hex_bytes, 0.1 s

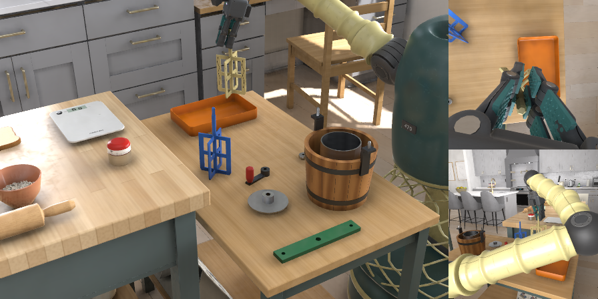R -14 690 1871, -29 96 -4, -17 -1 99, 11. Camera 1010, -1 50 86, 100 2 0

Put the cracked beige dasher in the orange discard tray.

8418CC8CE7E381F86BFEF
